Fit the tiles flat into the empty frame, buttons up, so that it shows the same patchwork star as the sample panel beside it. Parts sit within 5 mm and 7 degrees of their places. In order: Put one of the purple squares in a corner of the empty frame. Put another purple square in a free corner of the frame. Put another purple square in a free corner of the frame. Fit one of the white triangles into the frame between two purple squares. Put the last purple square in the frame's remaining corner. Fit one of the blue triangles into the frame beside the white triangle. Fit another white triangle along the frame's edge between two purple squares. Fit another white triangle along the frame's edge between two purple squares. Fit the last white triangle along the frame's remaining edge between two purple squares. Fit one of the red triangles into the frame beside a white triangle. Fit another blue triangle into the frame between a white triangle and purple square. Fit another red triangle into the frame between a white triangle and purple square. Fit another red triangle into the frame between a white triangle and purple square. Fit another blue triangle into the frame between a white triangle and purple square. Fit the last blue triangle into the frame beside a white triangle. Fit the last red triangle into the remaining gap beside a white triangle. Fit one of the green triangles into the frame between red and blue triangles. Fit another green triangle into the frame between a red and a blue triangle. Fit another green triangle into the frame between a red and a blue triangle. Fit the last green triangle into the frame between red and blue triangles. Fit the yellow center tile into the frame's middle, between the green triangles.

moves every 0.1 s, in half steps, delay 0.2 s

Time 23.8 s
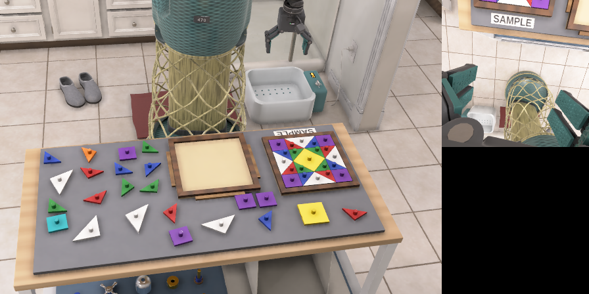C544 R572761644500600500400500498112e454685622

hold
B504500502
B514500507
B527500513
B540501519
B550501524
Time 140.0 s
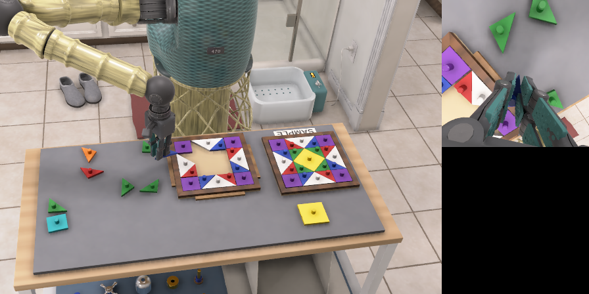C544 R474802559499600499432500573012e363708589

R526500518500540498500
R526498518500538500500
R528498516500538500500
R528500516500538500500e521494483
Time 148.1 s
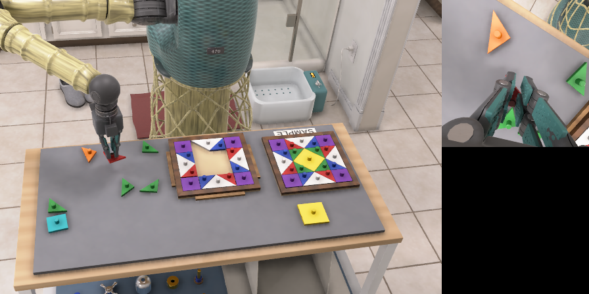C544 R439802559498600500593501537012e339721618

R602500536500514498500e563452423
R602500536500514498500e571458420
R599500538500514498500
R597500537500514498500
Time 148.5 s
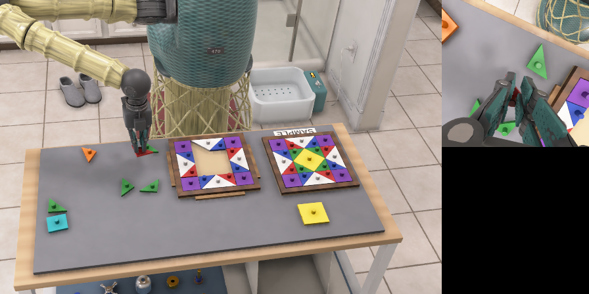C544 R461802567499600500596501528012e353710601

R599498538500514498500
R600500536500514498500
R598504535500514498500e600472430
R590508532500512498500e597482436
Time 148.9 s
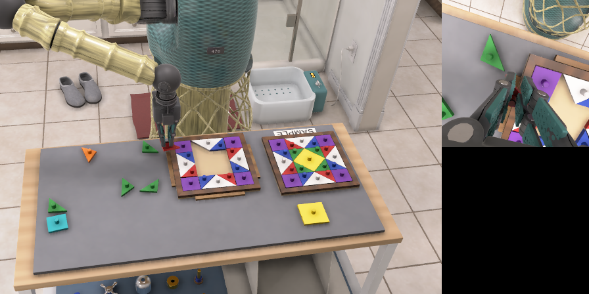C544 R481802575499600500598501518012e373700584

R573514525500512498500
R554518518500510498500
R529514510500506498500
R510504503
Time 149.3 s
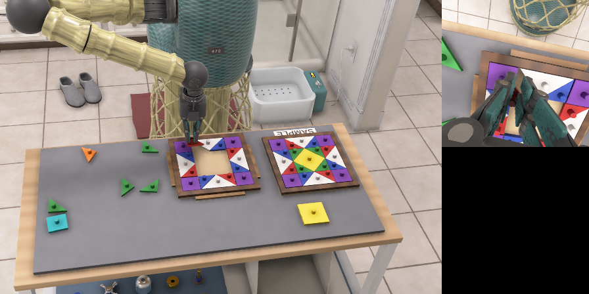C544 R499805582499600500600501508012e391696573

hold
hold
R498514500
R496526499
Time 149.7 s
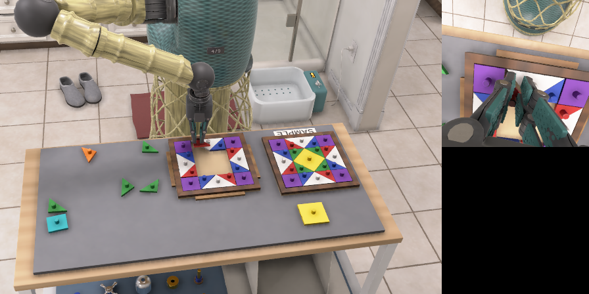C544 R501806583500600500600500507012e392696572

R496528499
R500522502
R499514504
R499508504
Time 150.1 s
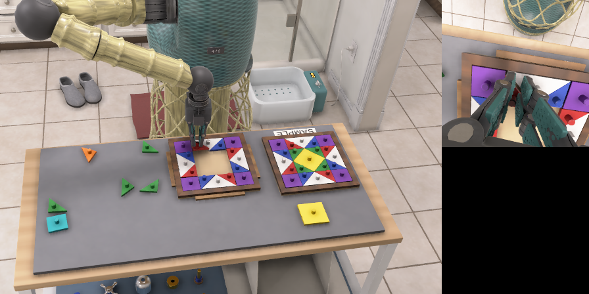C544 R501811582500600500600500507012e393699570

R500504502500502500500
R500502502
hold
hold
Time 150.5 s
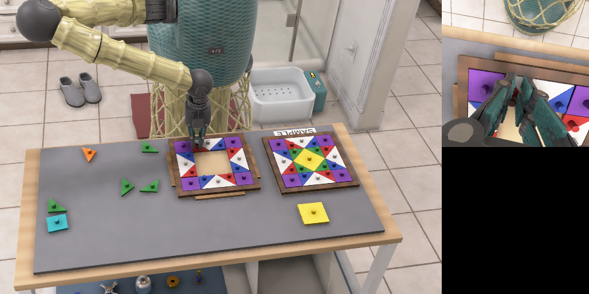C544 R500812583500600500600500506012e394700570

hold
R500500500500500500510
R502500500500500500507
hold
hold
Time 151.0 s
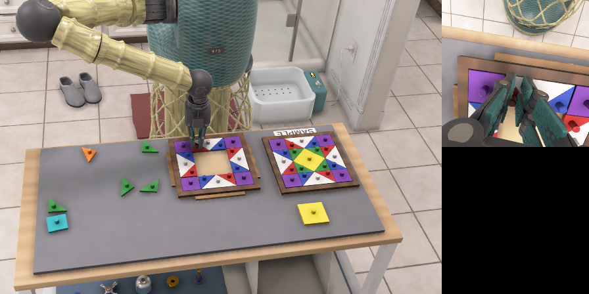C544 R500812583500600500600500506021e394700570

R500488500
R500468500
R488458500500508500500
R468466499500522500500e452494533
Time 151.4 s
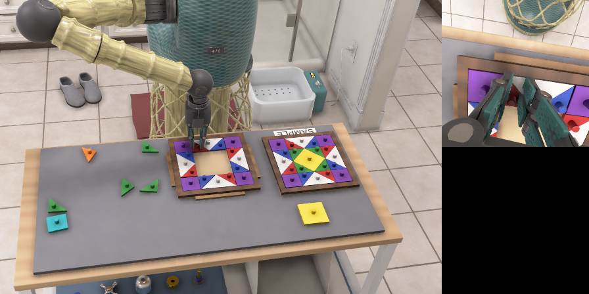C544 R500811583500600500600500506019e393698571

R444480497500534500521e429506544
R424490496500538500500e413516555
R415496497500538500500
R415498499500538500500
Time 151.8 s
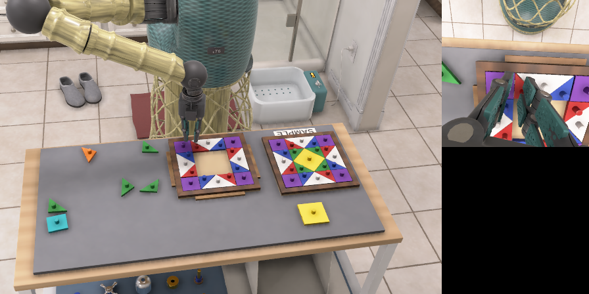C544 R492804583500600500599500488024e378698580

R415502497500538502500
R418506495502538502500
R430512497502536502500
R444518497500532502500
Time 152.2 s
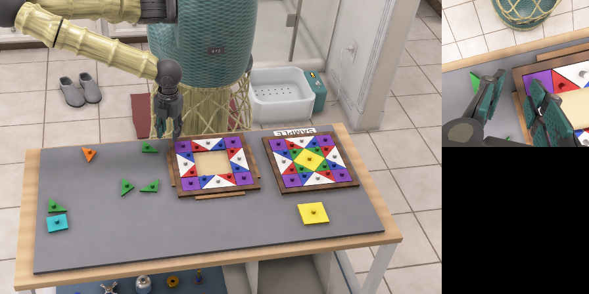C544 R473804582501600500592499461040e358705596

R466516499500524502500
R486508500500512502500
hold
hold
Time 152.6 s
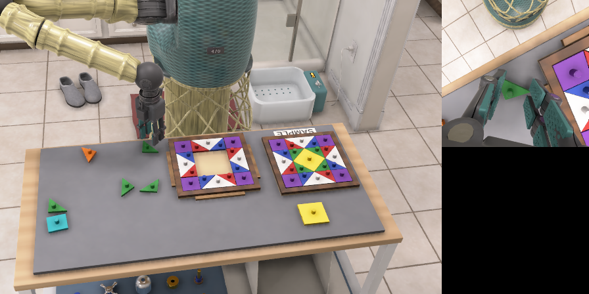C544 R463807581500600500582500443040e351710603

R500512498500500500490e503510494
R499524496500500500487e504514490
R500528498e506512489
R502526500
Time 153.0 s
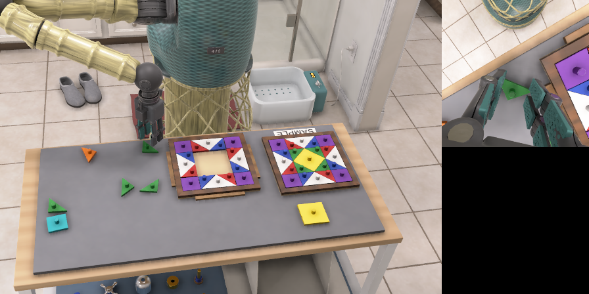C544 R462809581500600500582500442029e351711602

R502518502
R500510500
R500504500
hold
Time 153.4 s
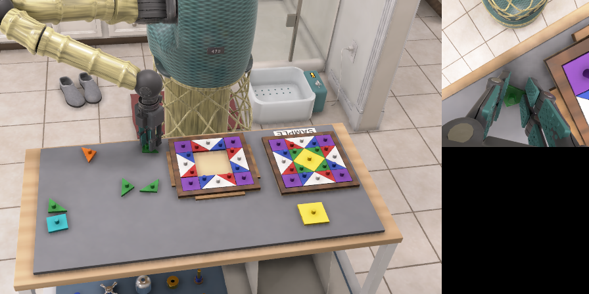C544 R462814581500600500582500442027e352713601

R502500502500500500473
hold
hold
hold
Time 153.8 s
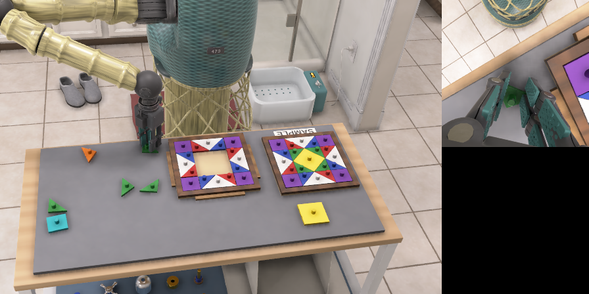C544 R462814581500600500582500442021e352713601

hold
hold
R500478500
R505456497
R522446487500496500500
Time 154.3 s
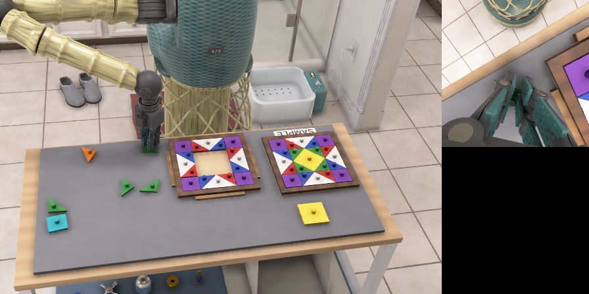C544 R462814581500600500582500442012e351712601

R544452476500494502500
R567466462500492502500
R582480454500492500500e582460428
R586492453500492498500e588470427
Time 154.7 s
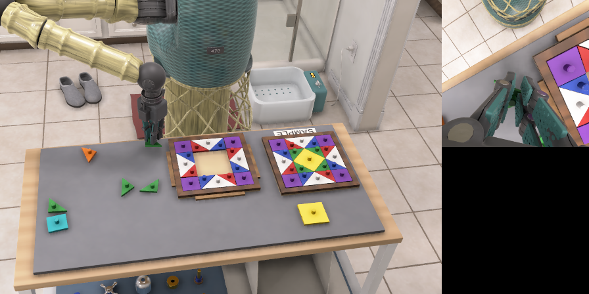C544 R469804577499600500583500445012e360703595

R586498453500494498500e590476431
R587500451500494498500e589482437
R586502453498492498500e586488442
R582504454498492500500e585494446
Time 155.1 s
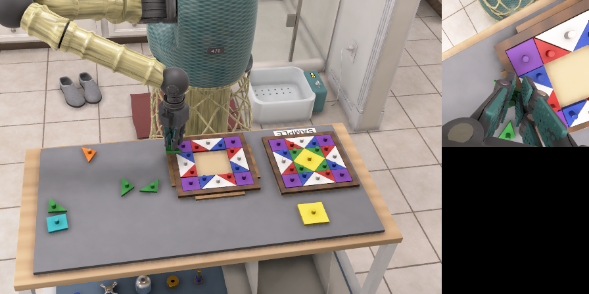C544 R487802567499600501586501449012e379697580

R578508455498494500500
R564516463498494498500
R547520473498494498500
R522514487
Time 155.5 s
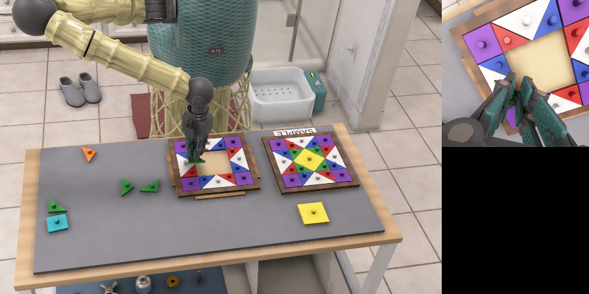C544 R504803558499600500589501454012e396697570

R507506497
hold
hold
hold
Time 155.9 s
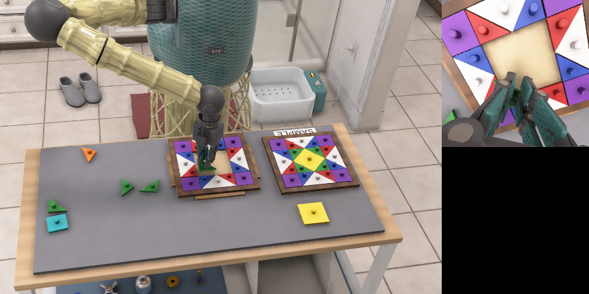C544 R509806555500600500590500456012e400698568

R498512500
R496524501502500500500
R498528502
R500524500
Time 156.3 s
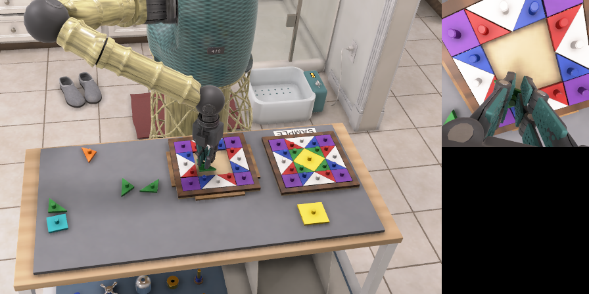C544 R508808555500600500590500456012e400699567

R500516500
R500508498
hold
hold
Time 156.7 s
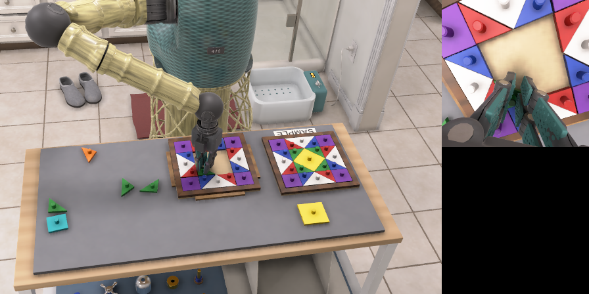C544 R508812555500600501590500456012e401701566

R500500500
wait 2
R500500500500500500510
R500500500500500500507
hold
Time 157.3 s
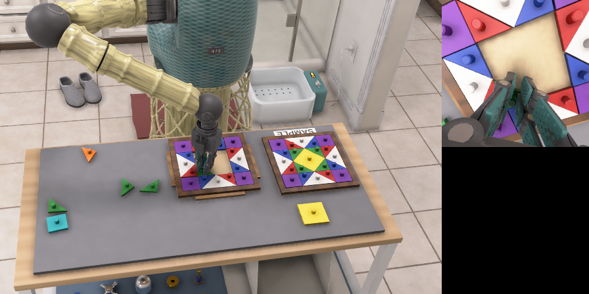C544 R508812555500600500590500456012e400701566

hold
R500488502
R500468502
R488458496500502500500
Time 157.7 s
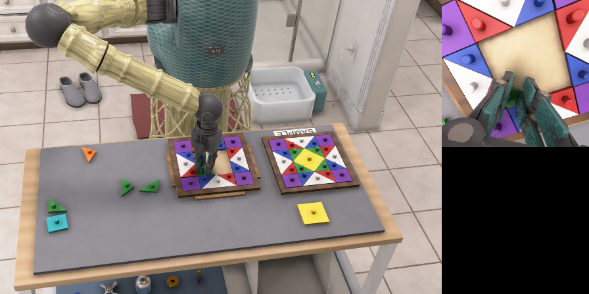C544 R508812555500600501590500456019e400700566

R466466487500504500500
R437478476500504500521e434506534
R414488467500504500500e417516542
R404496465500504500500e414520547
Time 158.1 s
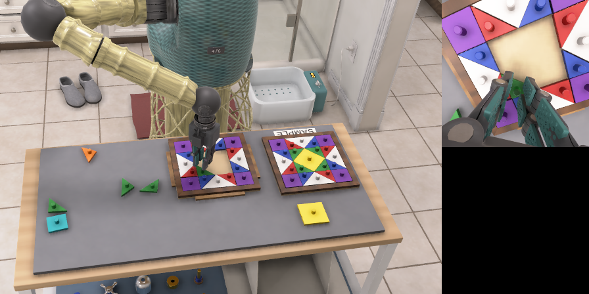C544 R503805553500600500589500454019e391698572

R403498463500504500500e417520550
R405500463500504502500e424522549
R403500463500504502500
R403500463500504502500
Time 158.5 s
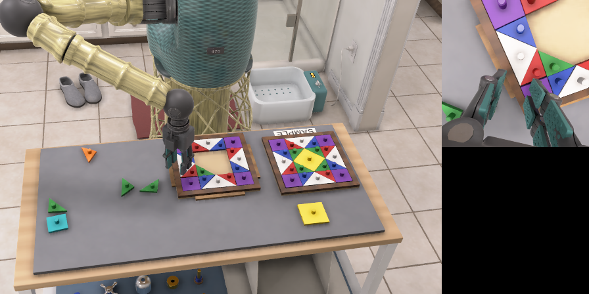C544 R482804545501600500588500452040e373703582

R403500463500504502500
R403500463498504500500
R403500463498504500500
R403500463500504502500e450530547
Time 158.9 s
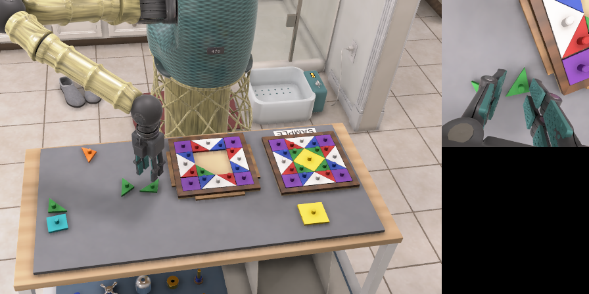C544 R461804537500600500586500449040e359708594

R405500463500504502500e455528546
R405500463500506502500e459526544
R403498463e463526541
R403500463500504502500
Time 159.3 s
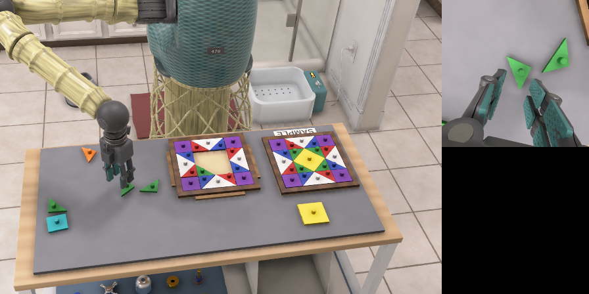C544 R440804529501600500584499446040e349714604

R403500463500504502500
R406502463500504502500
R410504464498504502500
R422510470498504502500
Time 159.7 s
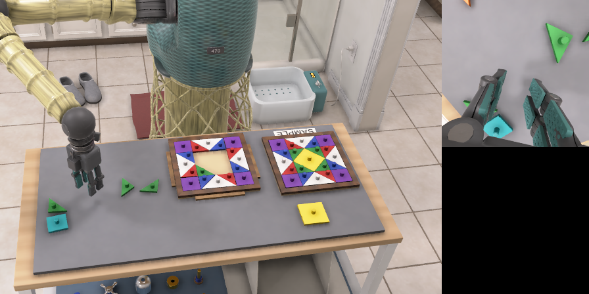C544 R418804520501600500583500444040e342719612

R437516476500504502500
R460516484
hold
hold
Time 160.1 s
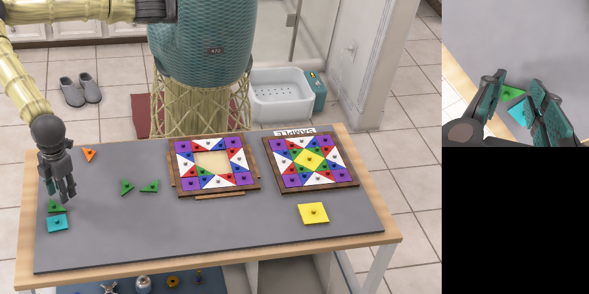C544 R402807514500600500581500441040e340722615

hold
R502498500
hold
R502500500500502500490
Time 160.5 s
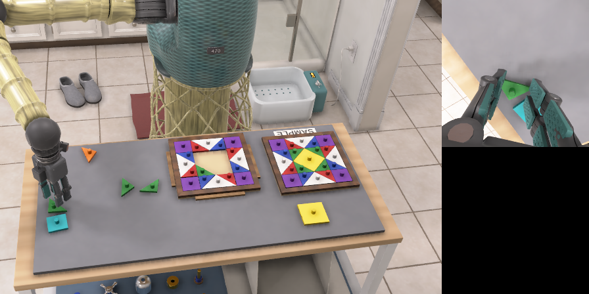C544 R402807514500600500581500441040e340722615

R502510500
R500522500500500500492
R500528500
R500526502
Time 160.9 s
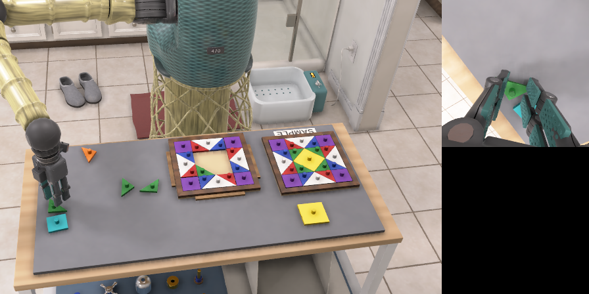C544 R402809514500600500580500440028e341723614

R502518502
R502510502
hold
hold
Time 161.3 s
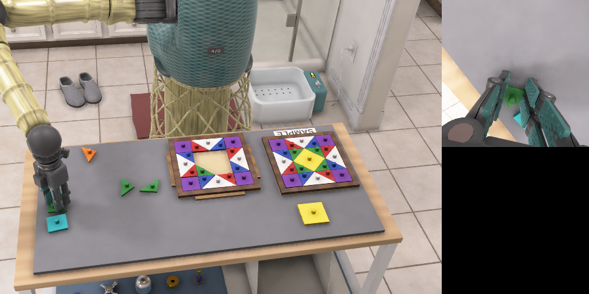C544 R402814514500600500581500441027e341723613

R502500500500502500473
hold
R502500500500500500500
hold
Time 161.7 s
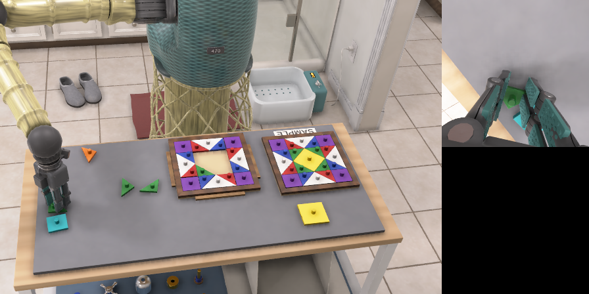C544 R402814514500600500580500440016e341723613

hold
hold
R500478500
R506458503500498500500
R527448510500484500500
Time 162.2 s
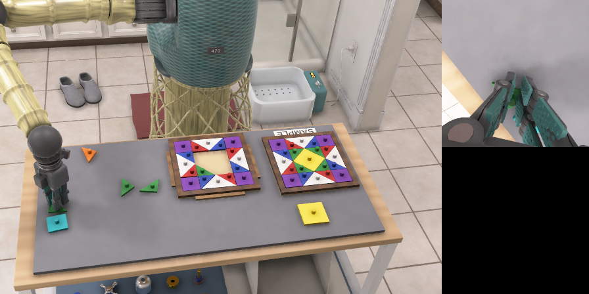C544 R402814514500600500580500440012e341723614

R554452520500470500500e505488497
R581466529500464500500e513486484
R596480533500464500500e520484473
R602492536502464500500
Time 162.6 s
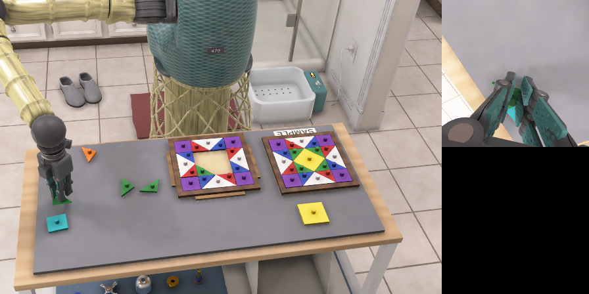C544 R409804517500600500588500453012e342720613

R603496538502464500500
R603498538500464500500
R604498536500464498500
R604500536500462498500
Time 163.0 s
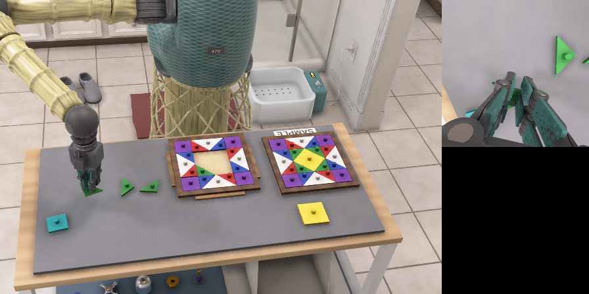C544 R431802524499600500597501478012e348715605

R604500536500464498500
R603500538500464498500e548480451
R603498538500464498500e552482449
R603498538500464498500e557480448
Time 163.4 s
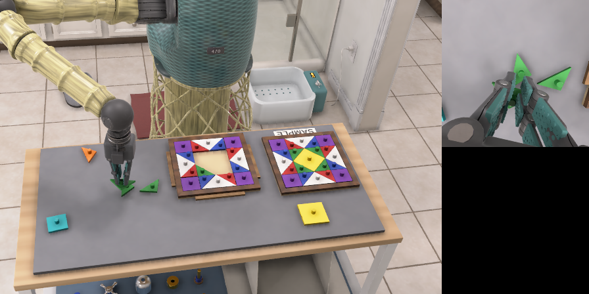C544 R453802532499600500600501505012e358709595

R603498538500462500500e561480447
R602500536500462500500
R602500536500464498500
R602498536500464498500
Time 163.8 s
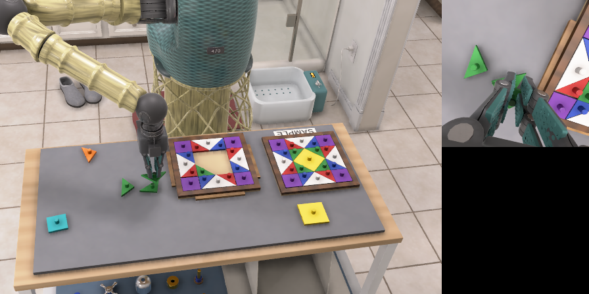C544 R475802541499600499595501532012e372705583

R602498536500464498500
R604500536500464498500
R602500536500464500500e586492453
R598504535500464500500
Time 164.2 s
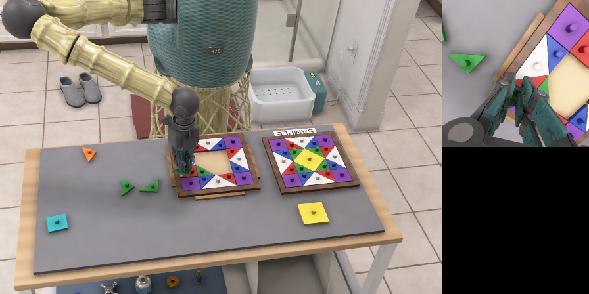C544 R497802548499600500582501557012e389700572

R592508532502464498500
R575514528502466498500
R554518520500472498500
R529514510498484498500
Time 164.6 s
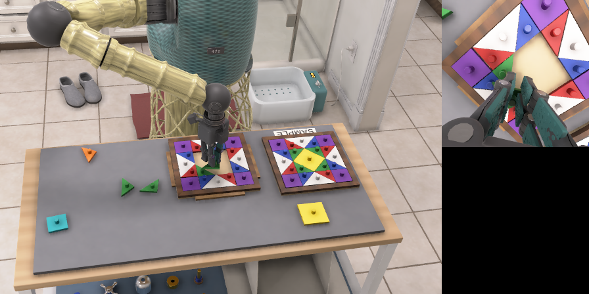C544 R517804556499600500564500577012e408700563

hold
hold
R498498498500500500500
hold
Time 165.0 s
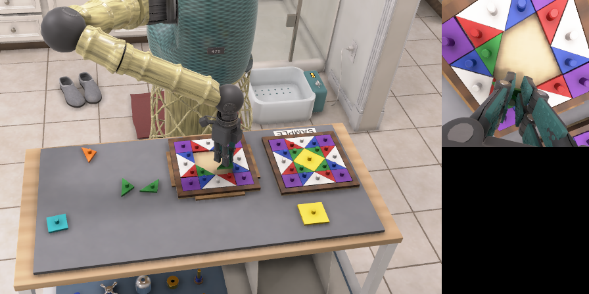C544 R522806558500600500556500583012e411701562

R500500500
hold
hold
R500512500
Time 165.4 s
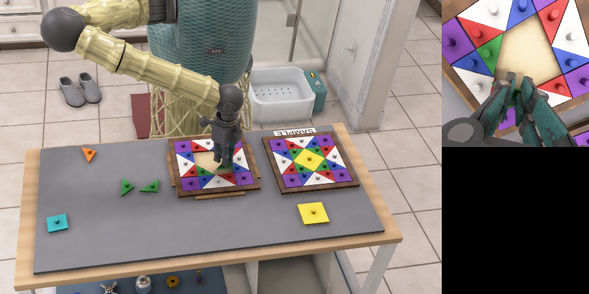C544 R522806558500600500556500583012e411701562

R498524500500498500500
R498528500
R500524502
R502516500
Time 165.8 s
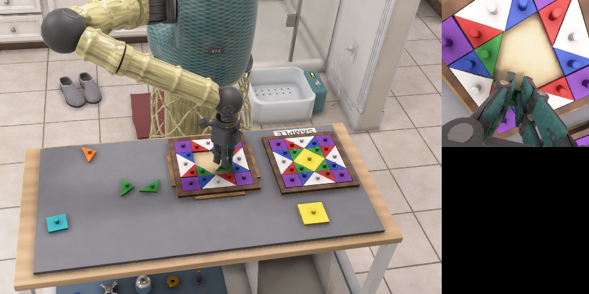C544 R522809558500600500555500583012e412702561

R504508499
hold
hold
R500500500
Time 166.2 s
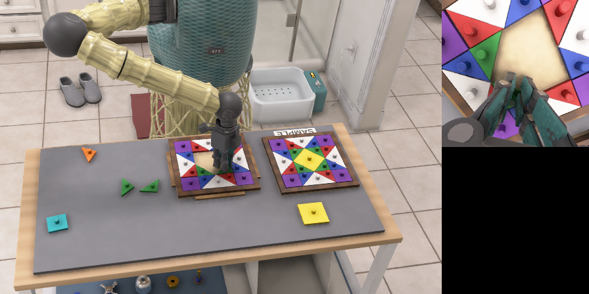C544 R522812558500600500555500583012e413704560

hold
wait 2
R502500500500500500510
R502500500500500500507
hold
